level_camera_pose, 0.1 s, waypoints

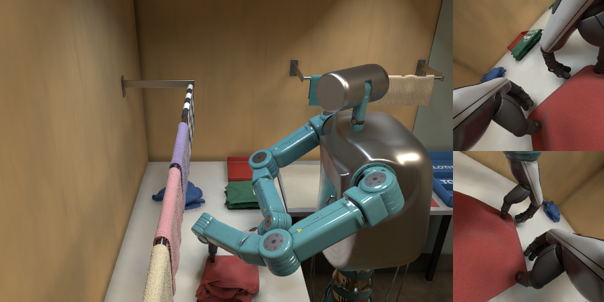R 84 956 1101, 0 100 0, -62 0 78, 36, tips 15 22 124, 21 72 125, 4 73 125. L -44 957 1109, -1 100 0, -3 0 -100, 32, tips 15 -23 124, 21 -70 125, 4 -70 125. Base. Camera 986, 0 45 89, 100 0 0
R521739525500600500438500578036t500500500i500500500m500500500 L489739527499600500497500400032t500500500i500500500m500500500 B500500500

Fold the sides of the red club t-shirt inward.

R521740525501600500437500578035i500499500m500498500 L489740527499600500496500400032i500501500m500501500
